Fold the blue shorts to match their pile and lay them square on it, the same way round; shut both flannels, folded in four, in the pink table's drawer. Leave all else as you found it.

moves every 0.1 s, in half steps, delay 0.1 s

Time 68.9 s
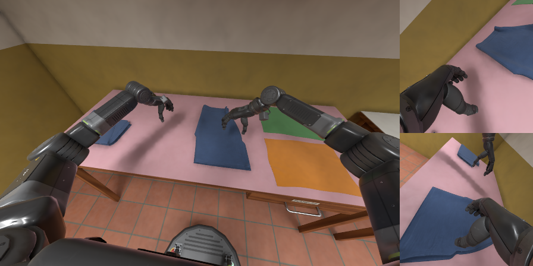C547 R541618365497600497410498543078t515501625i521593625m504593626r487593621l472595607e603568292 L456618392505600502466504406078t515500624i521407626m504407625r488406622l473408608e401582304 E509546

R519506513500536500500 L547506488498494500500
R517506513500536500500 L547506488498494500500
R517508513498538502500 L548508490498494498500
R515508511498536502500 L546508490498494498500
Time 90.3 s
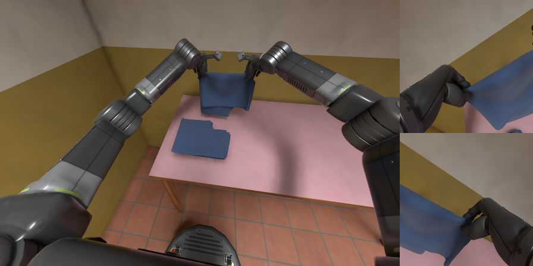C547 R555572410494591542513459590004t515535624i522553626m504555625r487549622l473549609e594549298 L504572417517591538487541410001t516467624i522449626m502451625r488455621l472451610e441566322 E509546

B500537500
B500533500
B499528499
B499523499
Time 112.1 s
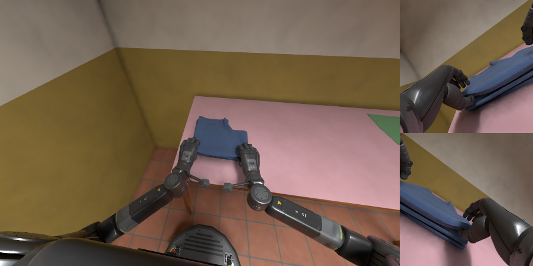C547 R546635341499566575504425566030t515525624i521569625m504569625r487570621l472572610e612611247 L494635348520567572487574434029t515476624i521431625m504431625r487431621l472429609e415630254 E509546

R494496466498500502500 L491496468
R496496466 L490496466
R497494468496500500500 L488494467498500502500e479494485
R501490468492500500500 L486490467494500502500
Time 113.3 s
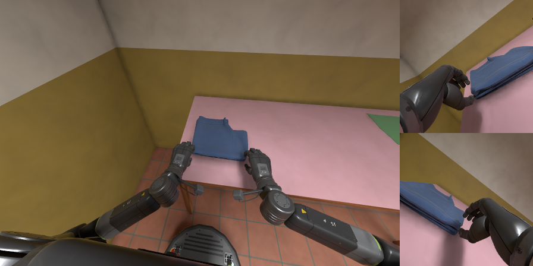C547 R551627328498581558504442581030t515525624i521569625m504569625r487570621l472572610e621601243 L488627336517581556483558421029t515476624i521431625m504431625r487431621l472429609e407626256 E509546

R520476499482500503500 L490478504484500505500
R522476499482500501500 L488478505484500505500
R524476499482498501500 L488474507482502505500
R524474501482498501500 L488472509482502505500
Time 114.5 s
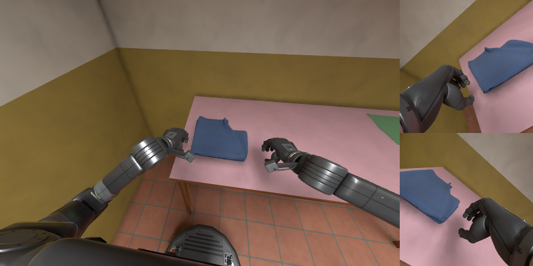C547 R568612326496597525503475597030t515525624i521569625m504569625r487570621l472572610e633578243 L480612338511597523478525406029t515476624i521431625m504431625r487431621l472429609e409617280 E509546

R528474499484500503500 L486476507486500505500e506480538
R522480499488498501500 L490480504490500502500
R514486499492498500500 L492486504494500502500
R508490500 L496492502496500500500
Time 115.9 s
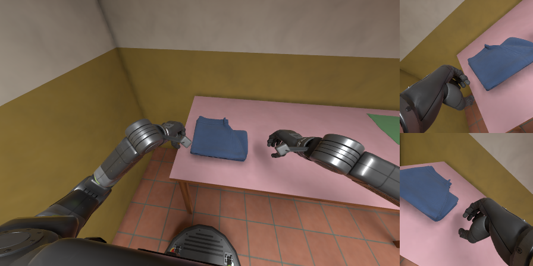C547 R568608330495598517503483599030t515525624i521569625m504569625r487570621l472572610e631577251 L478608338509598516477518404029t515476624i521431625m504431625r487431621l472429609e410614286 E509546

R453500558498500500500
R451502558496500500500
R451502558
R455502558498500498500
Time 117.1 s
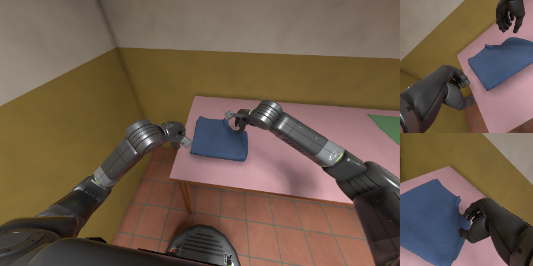C547 R542612363495599510503490599030t515525624i521569625m504569625r487570621l472572610e603585287 L478608338509598516477518404029t515476624i521431625m504431625r487431621l472429609e410614285 E509546

R470508551498502500500
R472510549
R476510547498500500500
R478510545498500500500
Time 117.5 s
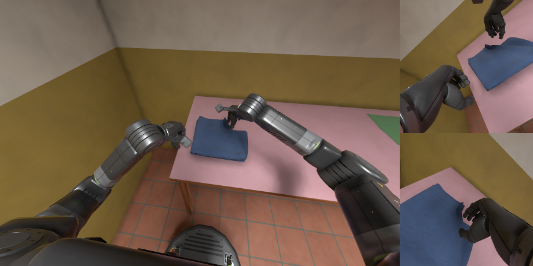C547 R535614374496600509504492600030t515525624i521569625m504569625r487570621l472572610e593584293 L478608338509598516477518404029t515476624i521431625m504431625r487431621l472429609e410614285 E509546

R478512547
R480514547498500500500
R480514547498500500500
R482514547498502500500
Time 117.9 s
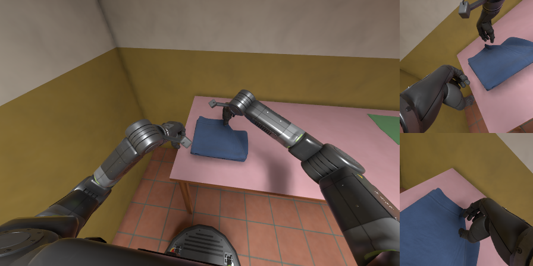C547 R530618384496600506504494600030t515525624i521569625m504569625r487570621l472572610e584582298 L478608338509598516477518404029t515476624i521431625m504431625r487431621l472429609e410614285 E509546

R484516545498502500500
R486524549496500502500
R488536551496500502500
R490546549496500500500
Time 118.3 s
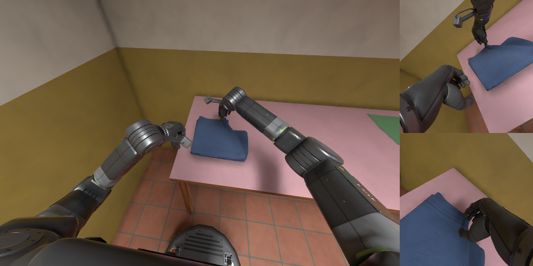C547 R527622393495600503504497600030t515525624i521569625m504569625r487570621l472572610e572581302 L478608338509598516477518404029t515476624i521431625m504431625r487431621l472429609e410614285 E509546

R494550542496500500500
R503544526496500500500
R514534509
R532524497
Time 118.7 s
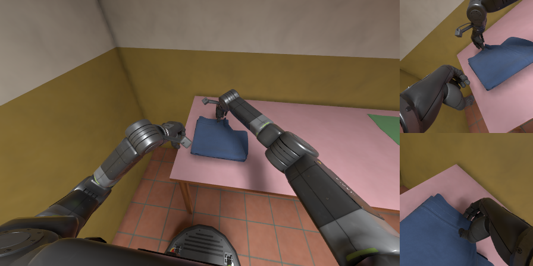C547 R526632400495600500504501600030t515525624i521569625m504569625r487570621l472572610e561579304 L478608338509598516477518404029t515476624i521431625m504431625r487431621l472429609e411614285 E509546

R548518490
R548510490
R538506490
R520502493
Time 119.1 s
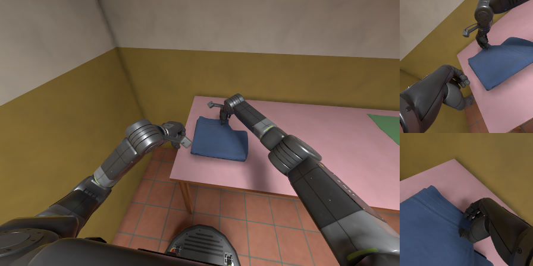C547 R534635399495600500504500600030t515525624i521569625m504569625r487570621l472572610e567582302 L478608338509598516477518404029t515476624i521431625m504431625r487431621l472429609e410614285 E509546

L500498498
hold
hold
hold
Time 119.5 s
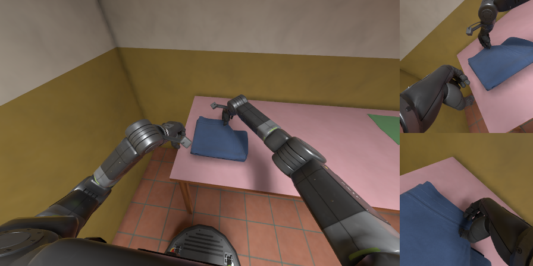C547 R535636399495600500504500600030t515525624i521569625m504569625r487570621l472572610e568583302 L478608338509598516477518404029t515476624i521431625m504431625r487431621l472429609e410614285 E509546

hold
R502496498
hold
R502496496
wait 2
R502498498
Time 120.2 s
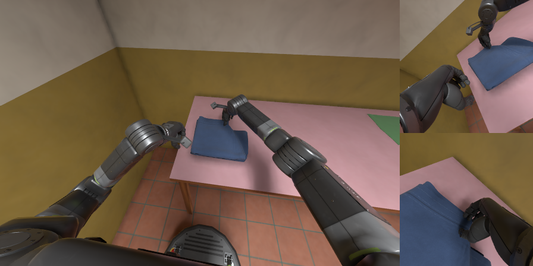C547 R536636399495600500504500600030t515525624i521569625m504569625r487570621l472572610e568583302 L478608338509598516477518404029t515476624i521431625m504431625r487431621l472429609e410614285 E509546

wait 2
R502498498
R502500498
R502502498
R502502498
R502504498
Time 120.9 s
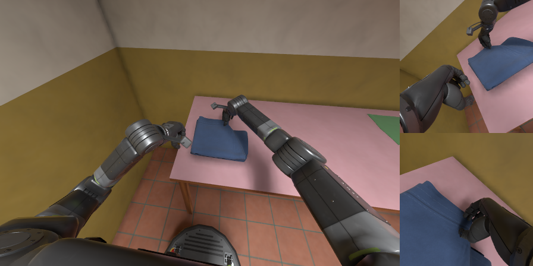C547 R536636399495600500504500600030t515525624i521569625m504569625r487570621l472572610e568583302 L478608338509598516477518404029t515476624i521431625m504431625r487431621l472429609e410614285 E509546

R504504496
R504504496
R504504498
R502506498
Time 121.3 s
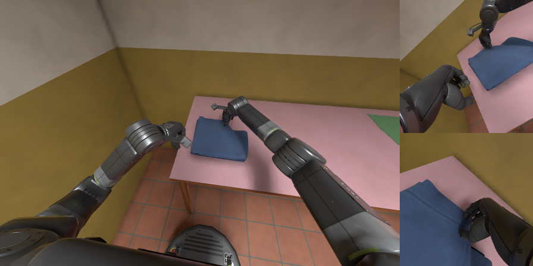C547 R536637399495600500504500600030t515525624i521569625m504569625r487570621l472572610e568583302 L478608338509598516477518404029t515476624i521431625m504431625r487431621l472429609e410614285 E509546

R502506498
R504506498
R504504498
R504506496
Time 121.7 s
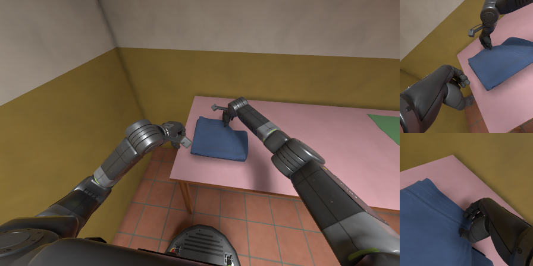C547 R536638399495600500504500600029t515525624i521569625m504568625r487570621l472572610e568584302 L478608338509598516477518404029t515476624i521431625m504431625r487431621l472429609e410614285 E509546

R504506496
R502498498500500500500
hold
Rt499500500i500500501
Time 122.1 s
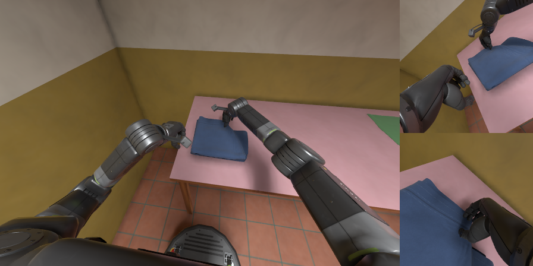C547 R536638399495600501504500600029t515525624i521568626m504568625r487570621l472572610e568584302 L478608338509598516477518404029t515476624i521431625m504431625r487431621l472429609e410614285 E509546

Rm499501501
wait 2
R504488496 L496498500
R506474496 L492498504498500500500
R510456494m500501500 L484496507496500502500
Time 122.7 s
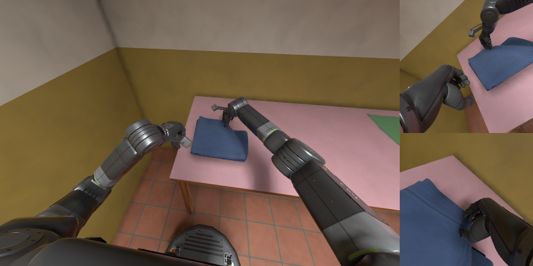C547 R537636399495600500504500600029t515525624i521569626m503569626r487570621l472572610e569583302 L478608338509598515477517404029t515476624i521431625m504431625r487431621l472429609e410614285 E509546

R514446489i500500499 L476496509496500502500
R525442481m501500499 L467496514496500502500
R539446470 L461496516496500502500
R550450456 L457496518496500502500
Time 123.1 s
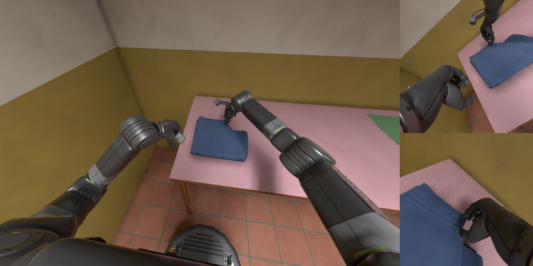C547 R541626396495600501504500600029t515525624i521569625m504569625r487570621l472572610e578582300 L471608341508599512477514404029t515476624i521431625m504431625r487431621l472429609e405611284 E509546

R560456445 L455496518496500502500
R565460439498500502500 L453496518496500500500
R565466435e580498454 L455496516494500500500
R563470435e576496450 L455498516
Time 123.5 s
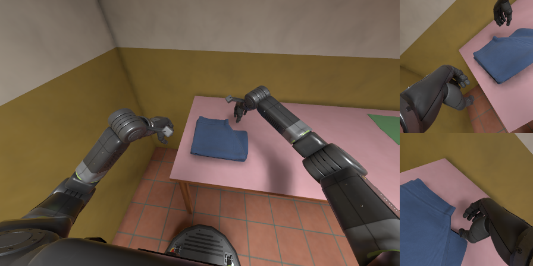C547 R552619387495600500504500600029t515525624i521569625m504569625r487570621l472572610e595583293 L462608344508599509477511403029t515476624i521431625m504431625r487431621l472429609e398608281 E509546

R559476437e568496451 L457496514496500502500
R557478439 L459496514496500502500
R555480437 L459496516
R553480439 L459498516498498502500
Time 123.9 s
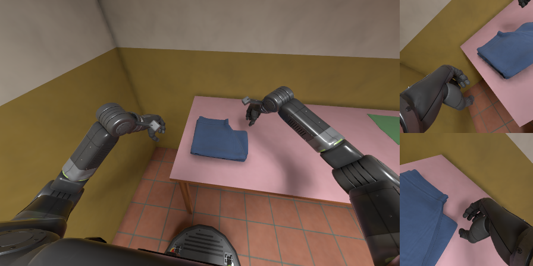C547 R566614374494600500504500600029t515525624i521569625m504569625r487570621l472572610e608582283 L452607347507600506477507403029t515476624i521431625m504431625r487431621l472429609e393605279 E509546

R553482437 L459496514498498502500
R553484435 L461496512496500500500
R553484435 L463498512496500500500
R553486433 L463498514
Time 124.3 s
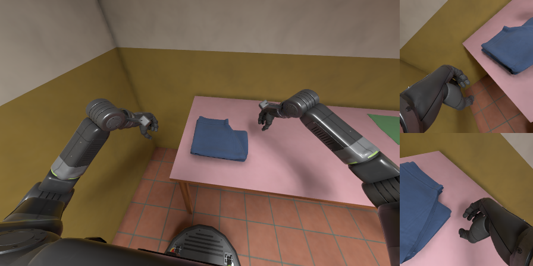C547 R578611362494600500504500600029t515525624i521569625m504569625r487570621l472572610e619581272 L444607350507600504477505403029t515476624i521431625m504431625r487431621l472429609e390603277 E509546

R551484432 L463498514498498502500
R551486430 L463496512498498502500
R551488430 L465496512496500502500
R551492428 L463496512
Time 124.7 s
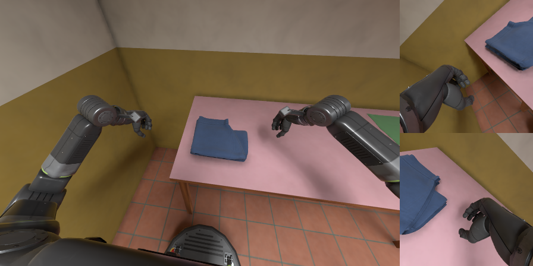C547 R587608351494600500504500600029t515525624i521569625m504569625r487570621l472572610e628578257 L437607352506600502478503403029t515476624i521431625m504431625r487431621l472429609e387600275 E509546

R549492430 L465496512498498500500
R545494434 L468498509498498500500
R537494442 L474498507
R530498455 L480500507498500502500
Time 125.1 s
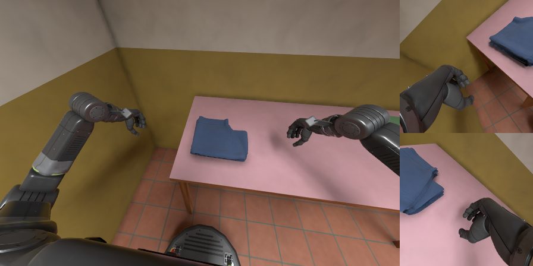C547 R598607338494600500504500600029t515525624i521569625m504569625r487570621l472572610e635571242 L430607354506600500478501402029t515476624i521431625m504431625r487431621l472429609e384598274 E509546

R520498467 L486498505
R511500483 L492498502498500500500
hold
R500498500
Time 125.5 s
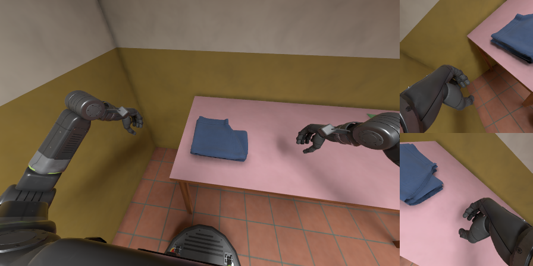C547 R602607332494600500504500600029t515525624i521569625m504569625r487570621l472572610e636568237 L428607355505600499478500402029t515476624i521431625m504431625r487431621l472429609e384598274 E509546

hold
hold
hold
hold
R500500500
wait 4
B500498500
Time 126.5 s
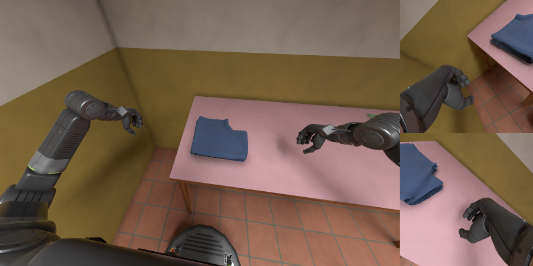C547 R602607332494600500504500600029t515525624i521569625m504569625r487570621l472572610e636568237 L428607355505600499478500402029t515476624i521431625m504431625r487431621l472429609e384598274 E509546

B501495500
B501491500
B501488500
R504500500 B501484500
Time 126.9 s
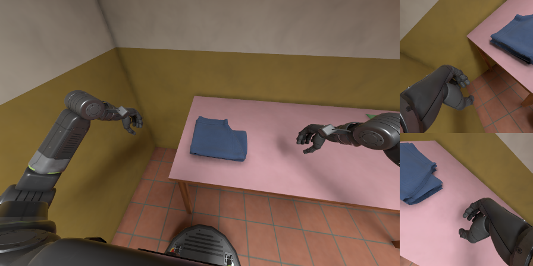C547 R602607332494600500504500600029t515525624i521569625m504569625r487570621l472572610e637568237 L428607355506600499478500402029t515476624i521431625m504431625r487431621l472429609e385598274 E509546

R502500500 B502481500
B503478500
B503474501
B503470501
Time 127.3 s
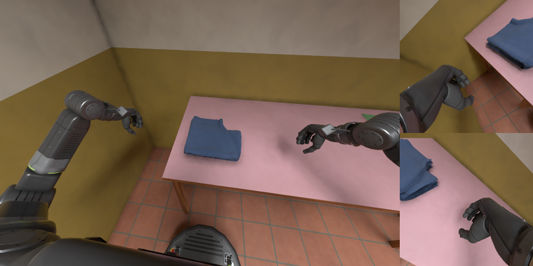C547 R602607332494600500504500600029t515525624i521569625m504569625r487570621l472572610e637569237 L428607355506600499478500402029t515476624i521431625m504431625r487431621l472429609e385598274 E509546

B503467500
B504465500
B504462500
B504458500
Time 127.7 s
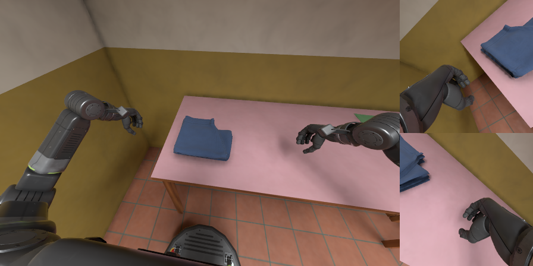C547 R602607332494600500504500600029t515525624i521569625m504569625r487570621l472572610e639569237 L428607355505600499478500402029t515476624i521431625m504431625r487431621l472429609e387598274 E509546

B504456500
B505453501
B505451501
B506448500
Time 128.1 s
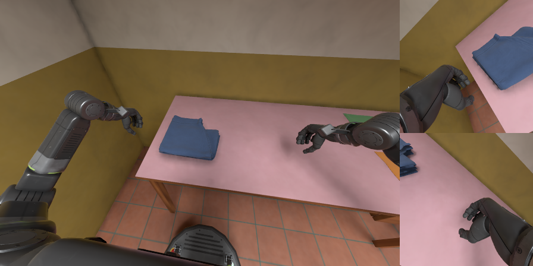C547 R602607332494600500504500600029t515525624i521569625m504569625r487570621l472572610e639569237 L428607355506600499478500402029t515476624i521431625m504431625r487431621l472429609e387598274 E509546

B506446500
B506443501
B506442501
B506438500
